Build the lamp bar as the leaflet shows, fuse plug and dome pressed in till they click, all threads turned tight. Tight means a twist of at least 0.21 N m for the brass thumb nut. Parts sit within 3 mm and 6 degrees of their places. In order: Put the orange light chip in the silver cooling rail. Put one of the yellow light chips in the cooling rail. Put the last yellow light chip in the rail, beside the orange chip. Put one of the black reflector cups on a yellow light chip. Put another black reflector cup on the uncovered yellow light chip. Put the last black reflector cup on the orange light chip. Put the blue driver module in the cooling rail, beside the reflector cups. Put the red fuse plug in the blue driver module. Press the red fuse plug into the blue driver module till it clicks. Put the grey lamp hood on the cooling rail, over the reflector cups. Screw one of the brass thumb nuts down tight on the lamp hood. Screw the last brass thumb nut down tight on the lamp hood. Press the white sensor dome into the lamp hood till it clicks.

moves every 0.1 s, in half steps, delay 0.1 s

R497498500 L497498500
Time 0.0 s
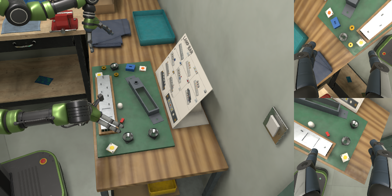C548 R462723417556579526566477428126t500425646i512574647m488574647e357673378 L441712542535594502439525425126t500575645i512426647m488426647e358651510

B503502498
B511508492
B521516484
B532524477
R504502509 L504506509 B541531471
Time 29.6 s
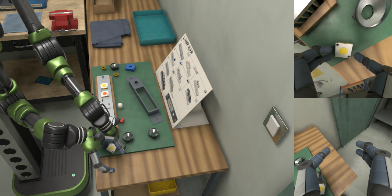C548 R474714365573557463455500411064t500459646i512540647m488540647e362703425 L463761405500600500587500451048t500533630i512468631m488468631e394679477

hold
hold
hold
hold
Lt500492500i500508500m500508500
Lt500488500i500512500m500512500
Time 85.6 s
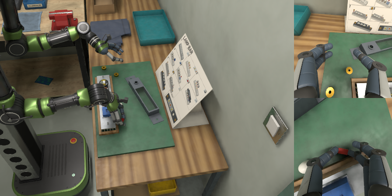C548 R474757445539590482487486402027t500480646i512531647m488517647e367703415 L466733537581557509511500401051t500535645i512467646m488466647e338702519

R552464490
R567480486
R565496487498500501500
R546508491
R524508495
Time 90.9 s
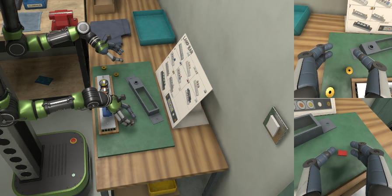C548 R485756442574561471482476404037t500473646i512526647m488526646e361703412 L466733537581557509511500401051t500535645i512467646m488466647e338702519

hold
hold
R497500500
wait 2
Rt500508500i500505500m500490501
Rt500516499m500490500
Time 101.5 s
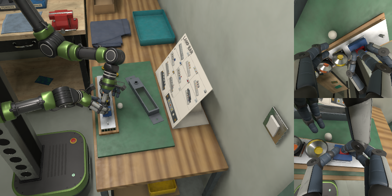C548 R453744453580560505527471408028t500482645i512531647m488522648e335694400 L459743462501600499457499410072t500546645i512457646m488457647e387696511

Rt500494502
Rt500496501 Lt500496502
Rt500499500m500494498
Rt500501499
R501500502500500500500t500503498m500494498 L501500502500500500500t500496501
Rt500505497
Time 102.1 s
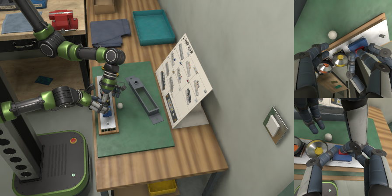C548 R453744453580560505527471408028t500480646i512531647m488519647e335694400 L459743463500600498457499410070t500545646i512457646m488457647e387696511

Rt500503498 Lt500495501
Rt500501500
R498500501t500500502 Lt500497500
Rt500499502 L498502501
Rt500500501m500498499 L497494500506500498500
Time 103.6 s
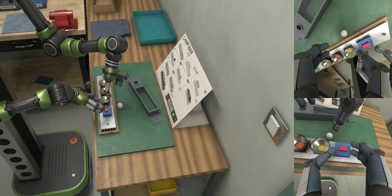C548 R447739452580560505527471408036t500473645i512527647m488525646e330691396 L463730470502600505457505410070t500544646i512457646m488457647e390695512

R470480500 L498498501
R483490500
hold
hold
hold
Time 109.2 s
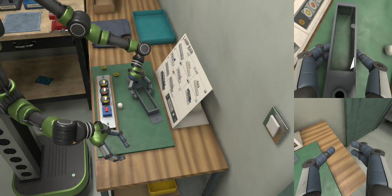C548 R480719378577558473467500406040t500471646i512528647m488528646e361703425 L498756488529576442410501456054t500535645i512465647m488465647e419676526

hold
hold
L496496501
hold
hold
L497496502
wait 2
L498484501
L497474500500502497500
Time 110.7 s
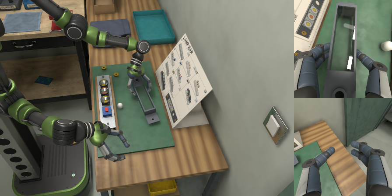C548 R480719378577558473467500406040t500471646i512528647m488528646e361703425 L495751485528575441404517476054t500535645i512465647m488465647e413682523

L453458442495582449500
L448456424482584454500
L444456410472584458500
L440458397472586461500
L438460391477586462500
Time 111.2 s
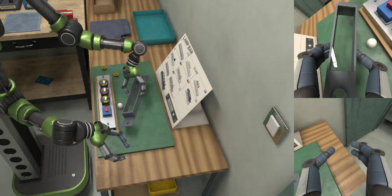C548 R480719378577558473467500406040t500471646i512528647m488528646e361703425 L486743471513562423417549526054t500535645i512465647m488465647e409685518

L438462394488588459500
L438464401498586457500
L442466414509586454500
L445464424515586452500
L447464434518586453500
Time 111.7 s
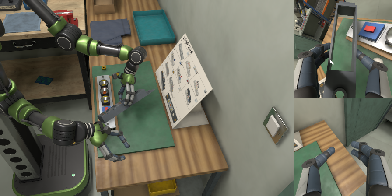C548 R480719378577558473467500406040t500471646i512528647m488528646e361703425 L473736451481560422462568562054t500536645i512465647m488465647e407684507

L449464443517588455500
L448468456519588461500
L447472464521590465500
L445478478526590471500
L443484490530592476500
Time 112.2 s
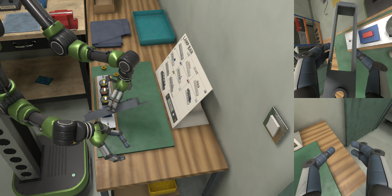C548 R480719378577558473467500406040t500471646i512528647m488528646e361703425 L463730441461578450526561575054t500536645i512465647m488465647e404683496

L442488505539588482500
L442494520547586483500
L444494538557578483500
L446496554564574483500
L455500575569568479500
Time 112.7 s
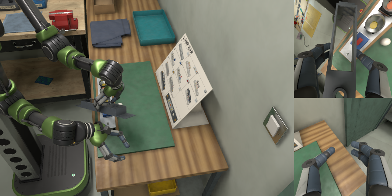C548 R480719378577558473467500406040t500471646i512528647m488528646e361703425 L452729445457590503574533558054t500535645i512465647m488465647e395685488

L467508591571562478500
L485524602563558481500
L501540603552552487500
L512544588538542495500
L514540567526532498500
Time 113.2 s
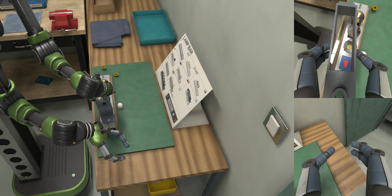C548 R480719378577558473467500406040t500471646i512528647m488528646e361703425 L448733464481582554596503529054t500535645i512465647m488465647e382693493

L509526540
L504514522507510500500
hold
L498500504500502500500
hold
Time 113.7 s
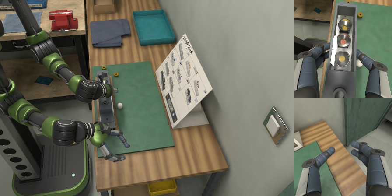C548 R480719378577558473467500406040t500471646i512528647m488528646e361703425 L450738471488576563598500518054t500535645i512465647m488465647e380695496

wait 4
L497498500
hold
hold
L498498501
hold
hold
L497500502t500473493i500523494m500523494
L498504504500498500500
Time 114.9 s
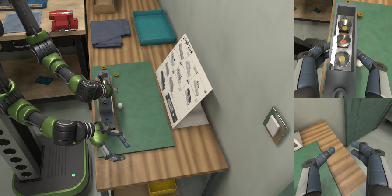C548 R480719378577558473467500406040t500471646i512528647m488528646e361703425 L450738471488577563598501518054t500535645i512465647m488465647e380695496

L498508504501498502500
L500510503
L498510501
L498510501
L497512502
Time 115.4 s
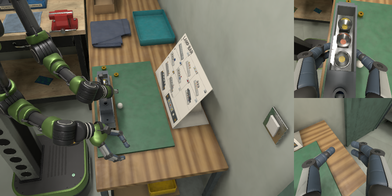C548 R480719378577558473467500406040t500471646i512528647m488528646e361703425 L450740471487576563598501519054t500536645i512465647m488465647e381694495

L498512501
L498512501
L498512501
L498512501
L496512501
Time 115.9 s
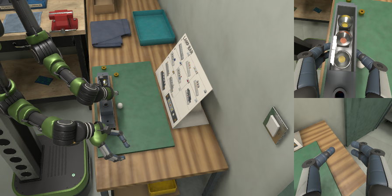C548 R480719378577558473467500406040t500471646i512528647m488528646e361703425 L450743471487576563598501519054t500536645i512465647m488465647e381694495

L497510500
L496512501
L498512501
L498512501
L498512501
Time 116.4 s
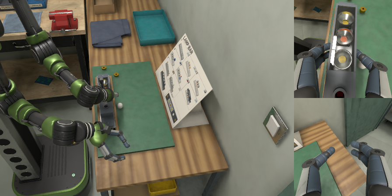C548 R480719378577558473467500406040t500471646i512528647m488528646e361703425 L450746471487576563598501519054t500536645i512465647m488465647e381694495

L498512501
hold
L498504501
hold
hold
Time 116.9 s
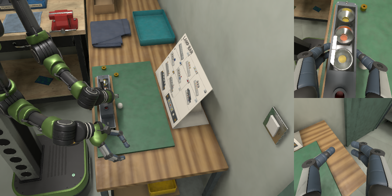C548 R480719378577558473467500406040t500471646i512528647m488528646e361703425 L450748471487576563598501519055t500536645i512464647m488464646e381694495

Lt500479496i500517496m500518496
L497500502t500493499i500506499m500506499
L497498502t500501500i500499500m500499500
Lt500502500i500498500m500498500
L497496502t500503500i500497500m500497500
Lt500504500i500496500m500496500
L498496501t500509500i500492500m500492500
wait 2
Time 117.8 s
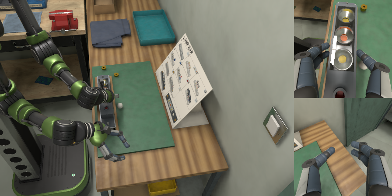C548 R480719378577558473467500406040t500471646i512528647m488528646e361703425 L450748471487576563598501519072t500545645i512456647m488456647e381694495

hold
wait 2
L497486502t500491501i500508500m500509500
L496468505499500498500t500487501i500512500m500512500
L495438521494496499500t500488500i500512500m500512500
L493416545488488497500t500489500i500512500m500511500
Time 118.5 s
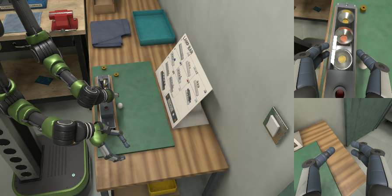C548 R480719378577558473467500406040t500471646i512528647m488528646e361703425 L450745472487576563598501519058t500538646i512463647m488463647e380695496

L487424591477476492500t500494498i500503499m500505499
L480448636466464487500t500482495i500513497m500515497
L473476668459456485500t500473490i500521494m500522494
L470488680456452480500t500501502i500501501m500501501
L470494683456452477500
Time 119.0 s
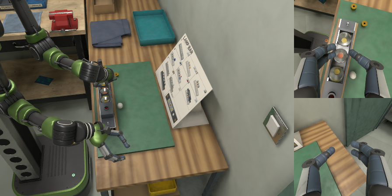C548 R480719378577558473467500406040t500471646i512528647m488528646e361703425 L448734493482588543593501538014t500514640i512482643m488483643e370701513

L468498681458452473500t500515505
L469506678462452471500m500495501
L468518674465454469500
L472548656469458471500
L476576631476466473500
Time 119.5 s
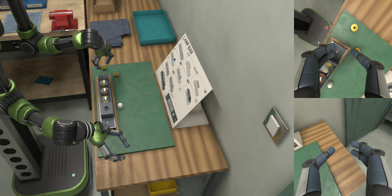C548 R480719378577557473467500406040t500471646i512528647m488528646e361703425 L442736528491599510575500566039t500529645i512473647m488472647e350704525

L483590586484476482500
L490586547
L496562518
L497536507
hold
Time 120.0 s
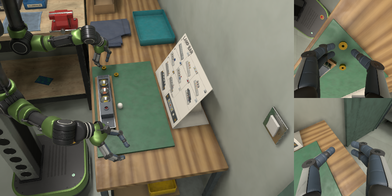C548 R480719378577558473467500406040t500471646i512528647m488528646e361703425 L440751542500600500565501576040t500529645i512473647m488472647e343703524

L498504501
hold
hold
L500508500
L500516500
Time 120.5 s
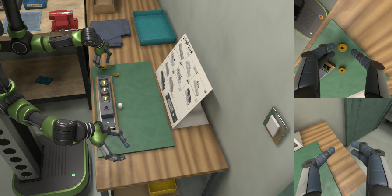C548 R480719378577557473467500406040t500471646i512528647m488528646e361703425 L440752542500600500565500576040t500529645i512473647m488472647e343703524

L500528500
L500532500
L498528501
L498520501
hold
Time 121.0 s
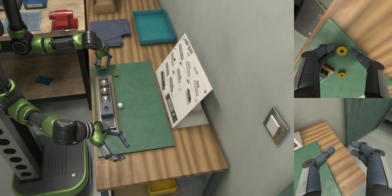C548 R480719378577558473467500406040t500471646i512528647m488528646e361703425 L440758543500600500565500576040t500529645i512473647m488472647e343703524

hold
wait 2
Lt500492500i500509500m500508500
Lt500488500i500512500m500512500
Lt500488500i500511500m500512500
Lt500497499i500503499m500503499
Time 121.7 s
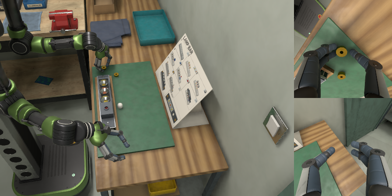C548 R480719378577558473467500406040t500471646i512528647m488528646e361703425 L440758543500600500565500576023t500521646i512481647m488480647e343703524

Lt500496498i500504498m500503498
Lt500491496i500506497m500506497
hold
Lt500491497i500507498m500507498
hold
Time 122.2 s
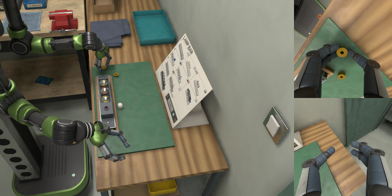C548 R480719378577558473467500406040t500471646i512528647m488528646e361703425 L440758543500600500565500576019t500518644i512482646m488482646e343703524

hold
L497486500m500508498
L497470500
L499442491500504500500
L499418478500510500500
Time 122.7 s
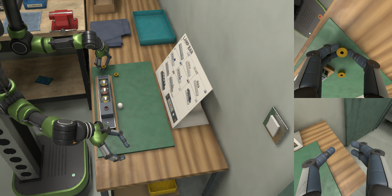C548 R480719378577558473467500406040t500471646i512528647m488528646e361703425 L440755542500600500566500575019t500518644i512483646m488482646e343703524

L505410442500524500500
L508418405500540500500
L509448377500552500500
L509476370499556498500
L509500390499548498500
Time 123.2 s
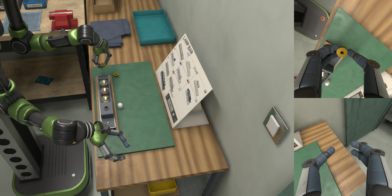C548 R480719378577558473467500406040t500471646i512528647m488528646e361703425 L442741525500600501583499556019t500518644i512483646m488482646e344703526

L506514419497534500500
L503516456498520501500
L500512480
hold
hold
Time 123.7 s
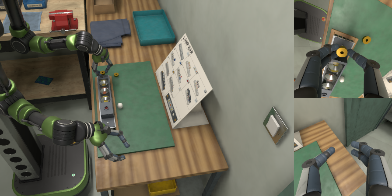C548 R480719378577558473467500406040t500471646i512528647m488528646e361703425 L443743514500600500591500542019t500518644i512483646m488482646e345703527

L497500500499500498500
hold
hold
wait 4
L498500501498500501500
L497504502495500504500
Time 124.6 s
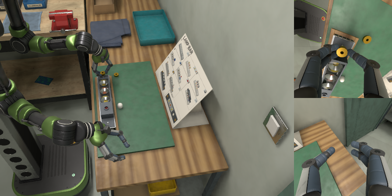C548 R480719378577558473467500406040t500471646i512528647m488528646e361703425 L443744514500600500591500542019t500518644i512483646m488482646e344703527

L498508504
L498510504495500504500
L498510501
L497510500
L497512500
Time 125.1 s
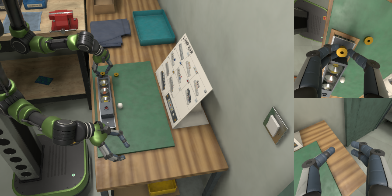C548 R480719378577558473467500406040t500471646i512528647m488528646e361703425 L443745515498600497591503542019t500518644i512483646m488482646e345703527

L497512500
L498512501
L498510501
L498510501
L497510500
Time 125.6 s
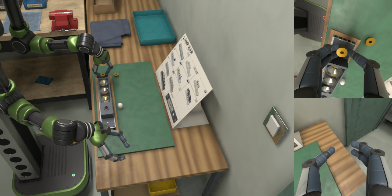C548 R480719378577558473467500406040t500471646i512528647m488528646e361703425 L443748515498600497591503542019t500518644i512483646m488482646e344703527

L498508501
L498498501
L498498501
hold
hold
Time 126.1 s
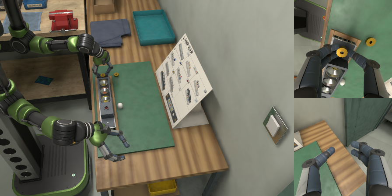C548 R480719378577558473467500406040t500471646i512528647m488528646e361703425 L443748515498600497591503542019t500518644i512483646m488482646e344703527

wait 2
L498500501500502500500
L498500501502518499500
L498500501502538499500
L499500498500554500500
L500500500500556500500
